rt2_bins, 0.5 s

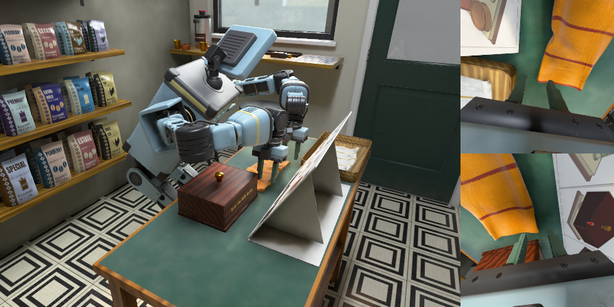R 463 -270 53, -3 -17 -99, 98 -22 1, 40. L 509 -53 49, 0 0 -100, -97 23 0, 40. Base. Camera 656 -1200 606, -30 85 -44, 94 33 1

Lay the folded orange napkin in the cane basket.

0 125 127 110 128 128 130 162 125 125 106 129 128 129 163 128 128 128
